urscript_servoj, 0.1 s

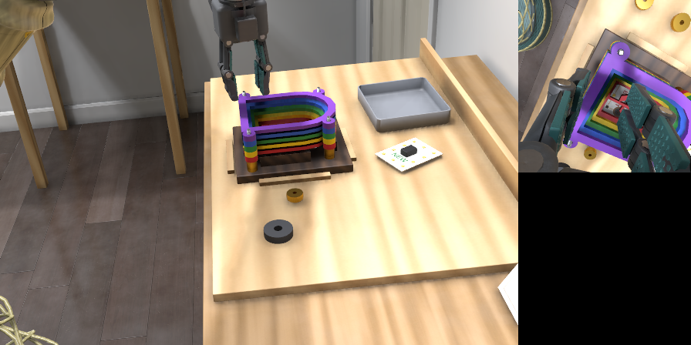R joints 144 34 44 109 -50 -71 -30, 670 -149 147, 0 1 -100, 99 -17 0, 42. Torso joints 479. Camera 277 -1131 640, 32 78 -54, 90 -42 -8
servoj([2.5097, 0.5867, 0.7737, 1.9035, -0.8800, -1.2377, -0.5206])
rq_move(160)
set_torso([0.479])

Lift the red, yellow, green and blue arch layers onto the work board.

servoj([2.5469, 0.6016, 0.7256, 1.9261, -0.8734, -1.2293, -0.3731])
set_torso([0.480])
